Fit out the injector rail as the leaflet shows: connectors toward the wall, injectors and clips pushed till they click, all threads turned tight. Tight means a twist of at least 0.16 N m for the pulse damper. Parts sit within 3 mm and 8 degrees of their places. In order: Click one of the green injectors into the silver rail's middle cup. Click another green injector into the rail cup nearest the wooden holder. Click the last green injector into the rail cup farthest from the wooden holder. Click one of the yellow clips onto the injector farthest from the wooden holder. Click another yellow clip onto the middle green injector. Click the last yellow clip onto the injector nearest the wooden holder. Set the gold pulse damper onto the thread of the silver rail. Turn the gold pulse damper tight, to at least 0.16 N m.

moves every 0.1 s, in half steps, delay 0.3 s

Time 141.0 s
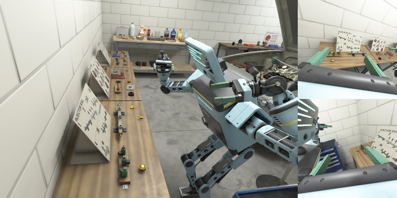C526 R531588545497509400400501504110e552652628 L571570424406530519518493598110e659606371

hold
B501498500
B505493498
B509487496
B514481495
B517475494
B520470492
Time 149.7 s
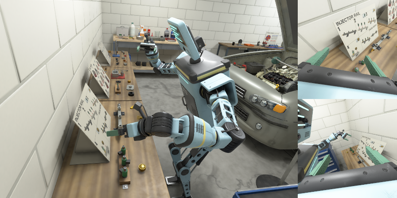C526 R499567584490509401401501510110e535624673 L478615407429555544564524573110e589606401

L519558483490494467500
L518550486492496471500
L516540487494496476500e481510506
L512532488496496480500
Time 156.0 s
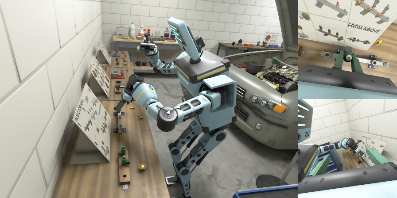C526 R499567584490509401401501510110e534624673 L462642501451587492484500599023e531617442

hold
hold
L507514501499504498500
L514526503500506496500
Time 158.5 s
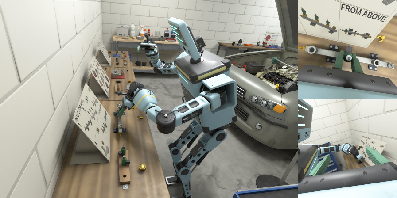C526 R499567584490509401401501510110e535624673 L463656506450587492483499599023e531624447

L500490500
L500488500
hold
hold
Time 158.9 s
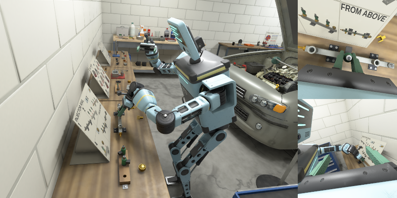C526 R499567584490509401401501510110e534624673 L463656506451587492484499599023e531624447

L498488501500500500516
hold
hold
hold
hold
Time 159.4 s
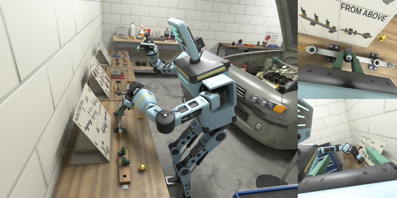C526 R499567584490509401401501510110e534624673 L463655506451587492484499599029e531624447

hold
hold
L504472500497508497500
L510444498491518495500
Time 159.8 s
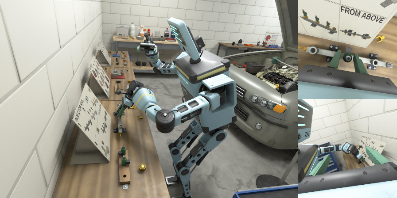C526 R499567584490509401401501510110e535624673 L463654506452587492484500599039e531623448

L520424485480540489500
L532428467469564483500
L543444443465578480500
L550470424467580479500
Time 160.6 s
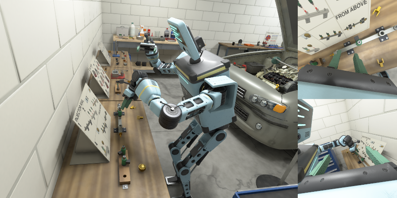C526 R499567584490509401401501510110e535624673 L474636493463593494550525583039e534609436

L534518407476586480500
L528518403477588482500e564482447
L518518403482586484500e559470455
L509516405484584483500e549476466
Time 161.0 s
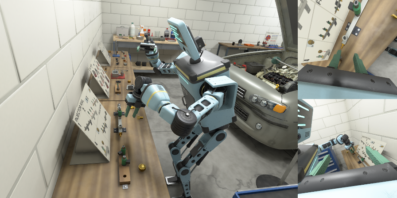C526 R499567584490509401401501510110e535624673 L485639474472596496591528531039e547606421

L501516406485584485500
L495516411487582486500
L490514411491582484500
L486514410492580486500
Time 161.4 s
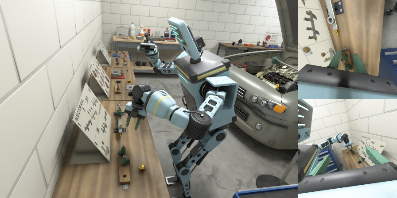C526 R499567584490509401401501510110e535624673 L488643453482598497593516468039e559601411

L485516413495580487500
L484518416496580486500
L485522424497574488500
L488532442499554492500
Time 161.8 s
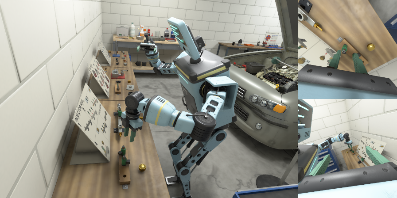C526 R499567584490509401401501510110e535624673 L486646433492600499560504420039e563601409

L495536463498534496500
L497522484
hold
hold
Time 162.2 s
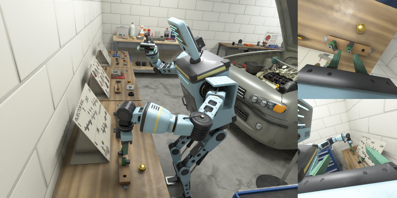C526 R499567584490509401401501510110e535624673 L483652419500600501518501402039e560602411

hold
L497518499499514498500
L496538500499524498500
L496554502499518498500
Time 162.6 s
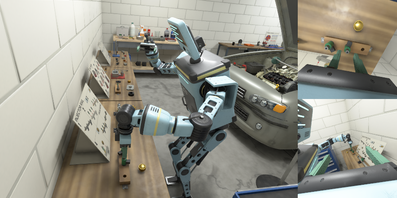C526 R499567584490509401401501510110e535624673 L483653418499600500514500401039e560603411

L498554501
L502546499
L500530500
L500518500
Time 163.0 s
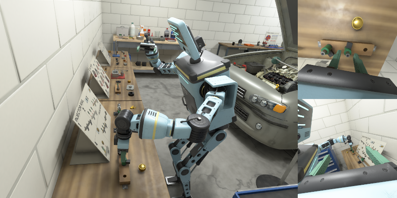C526 R499567584490509401401501510110e535624673 L482662418501600500502500400039e559606412

L500510500
hold
hold
L500500500500500500461
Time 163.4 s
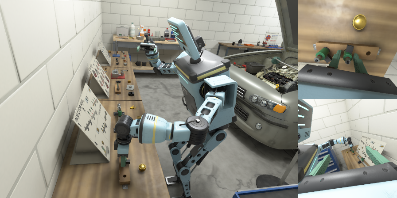C526 R499567584490509401401501510110e535624673 L482668418500600500502500400039e559609412

hold
hold
hold
hold
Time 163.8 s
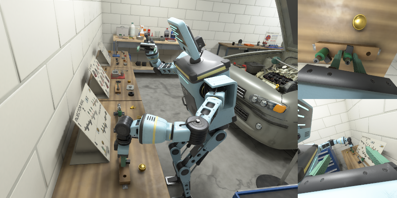C526 R499567584490509401401501510110e535624673 L483668418500600500502500400026e559609412

hold
L500472500500494500500
L499446503500484500500
L497434512501456502500e497470497
L496440526500426500500
L492446538500412500500
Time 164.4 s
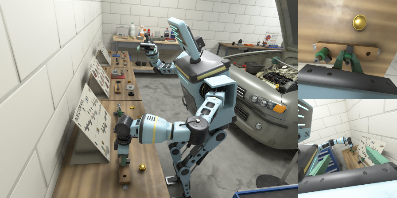C526 R499567584490509401401501510110e535624673 L483666418501600500504500400023e559608412

L489454550500408500500
L488466559500406500500
L488472564501406502500
L487478566501408502500
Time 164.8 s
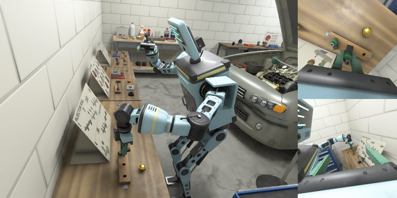C526 R499567584490509401401501510110e535624673 L481653423500600500549500413023e558603412

L487482566500406500500
L487488566502406499500
L487488566503406501500e473494523
L488490568501408502500e472492525
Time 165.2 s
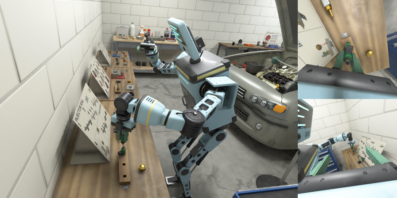C526 R499567584490509401401501510110e534624673 L479647436500600500593500464023e553602416

L486490569500408500500
L486494569500406500500
L487494566501406502500
L487492566501408502500
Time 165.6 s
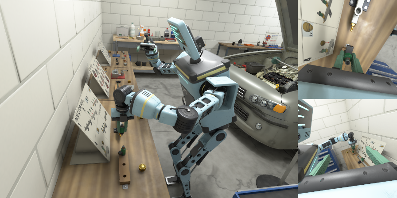C526 R499567584490509401401501510110e535624673 L476644451499600500595500532023e546601421

L487492566503408501500
L487496566500408500500
L488506564500412500500
L491520550500430500500
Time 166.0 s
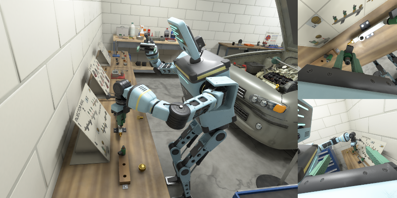C526 R499567584490509401401501510110e535624673 L473643465499600500552500585023e539601428

L494530531501452502500
L497522514501476502500
L499510503500492500500
hold
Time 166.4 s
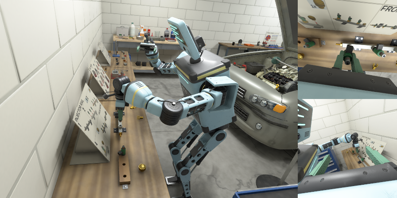C526 R499567584490509401401501510110e535624673 L470644478499600500493500600023e533603436

hold
L503510501501498497500
L503520501502498495500
L502522499
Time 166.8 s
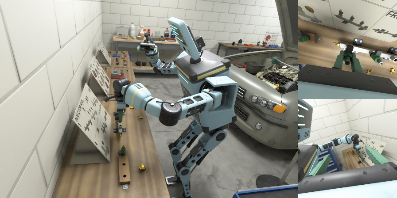C526 R499567584490509401401501510110e535624673 L470647480499600500482500598023e533604437

L500518500
L500514500
L500510500
L500508500
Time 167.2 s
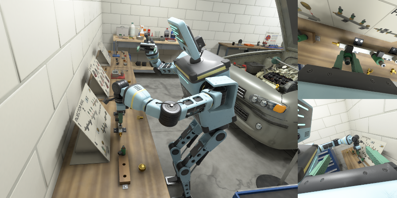C526 R499567584490509401401501510110e535624673 L470650480501600501481499598023e533606437

L500508500
L500506500
hold
hold
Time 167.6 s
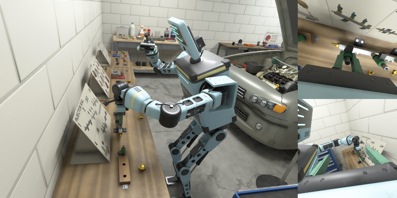C526 R499567584490509401401501510110e535624673 L470653480501600501481500598023e533607437

hold
L500504500
L500510500
L500518500
L500522500
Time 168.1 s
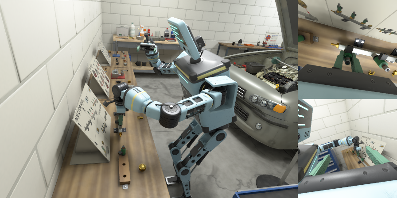C526 R499567584490509401401501510110e535624673 L470654480501600501481499598023e533607437

L500526500
L500532500
L500534500
L500530500
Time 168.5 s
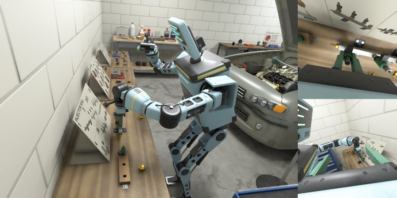C526 R499567584490509401401501510110e535624673 L470655480500600501481499598023e533608437

L500520500
L500510500
L500500500
L500494500
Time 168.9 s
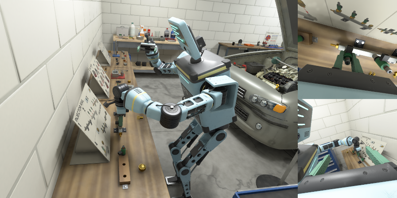C526 R499567584490509401401501510110e535624673 L470655480500600501481499598023e533608437

L500492500
hold
hold
L498492501501500497516
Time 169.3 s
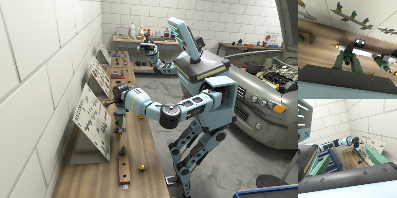C526 R499567584490509401401501510110e535624673 L470655480500600501481500598023e533608437

hold
hold
hold
hold
hold
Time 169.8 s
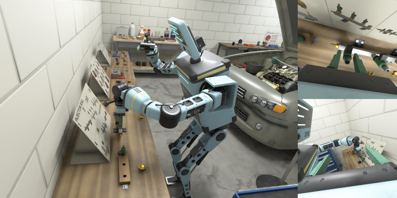C526 R499567584490509401401501510110e535624673 L470654480501600501481499598039e533608437

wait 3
L500472500499496503500
L500442496496492506500
L502424480491484510500
L506432458487476514500
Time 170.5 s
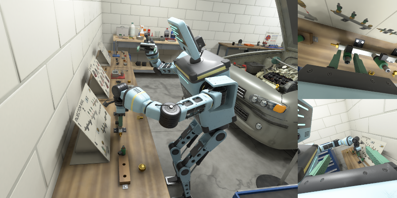C526 R499567584490509401401501510110e535624673 L470654480502600501481499598039e533608437

L511452434484474518500e532468454
L514480416484472520500
L515506409487472521500
L516520410488474523500
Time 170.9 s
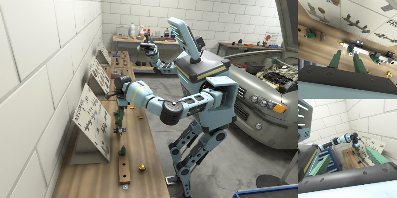C526 R499567584490509401401501510110e535624673 L471640476494600495470503595039e534601434

L517530412488474523500
L517530412488474523500
L516532415490474524500
L514534420490476524500
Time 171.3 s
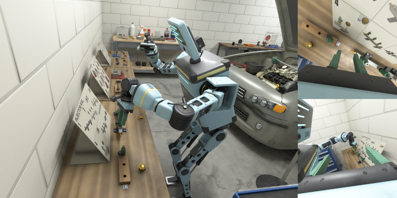C526 R499567584490509401401501510110e535624673 L474640457481597482451507587039e545600422

L512542436493480518500
L509544459496486515500
L504530479497492508500
hold
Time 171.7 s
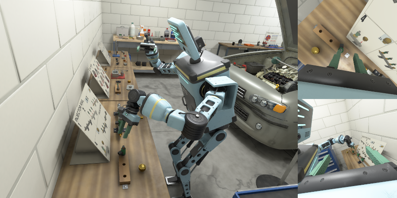C526 R499567584490509401401501510110e535624673 L478647439469590470434503575039e558604412

hold
L499500503500500500500
L501502502
L501518502500502500500
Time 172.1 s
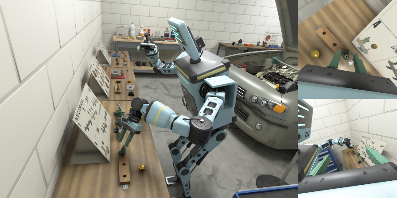C526 R499567584490509401401501510110e535624673 L479653433466587465429500570039e562607410

L501536502500504500500
L501552502e503512501
L500556500
L500546500
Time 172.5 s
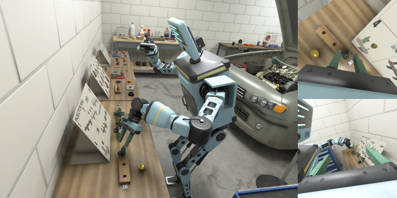C526 R499567584490509401401501510110e535624673 L479654434466587466429500571039e562608410

L500532500
L500518500
L500510500
hold
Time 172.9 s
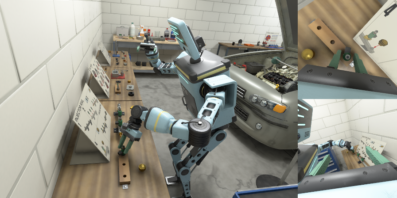C526 R499567584490509401401501510110e535624673 L479665434465587466430500571039e562611411

hold
L500500500500500500461
hold
hold
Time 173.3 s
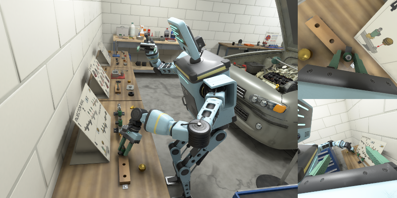C526 R499567584490509401401501510110e535624673 L479668434465587466430500571039e562612411

hold
hold
hold
L501470502
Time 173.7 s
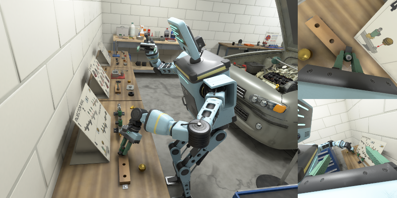C526 R499567584490509401401501510110e535624673 L479668434465587466430500571022e562612411

L501440508500504500500
L505428537502510499500
L510436570501514497500
L512450590499516498500
L515466602501516497500e460486524
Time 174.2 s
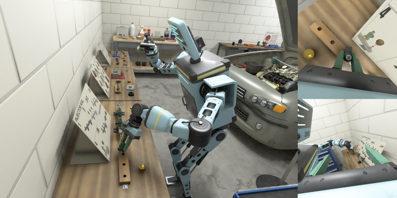C526 R499567584490509401401501510110e535624673 L479660435464587467432500573022e562610410

L515476607502518499500e457488527
L512480606502518499500
L508482605501518497500
L501478608502518499500
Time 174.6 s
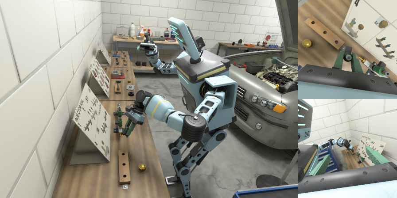C526 R499567584490509401401501510110e535624673 L482650455462588472441500581022e556607414

L492478610500516500500
L485478607500516500500e439488565
L477478605500518500500e443484570
L470480602501518502500e448486572
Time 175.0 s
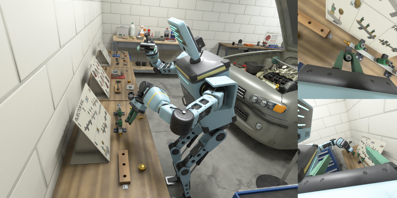C526 R499567584490509401401501510110e535624673 L483646478459588478452500588022e545606422

L461480602501518502500
L455482598500518500500
L450480597501518502500
L448486596501518502500
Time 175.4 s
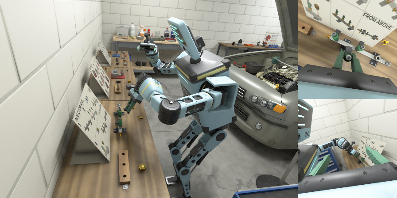C526 R499567584490509401401501510110e535624673 L477641501456588483464500593022e532603438

L447500594502518504500
L450516587500516504500
L465538561499512503500
L479550533501508502500
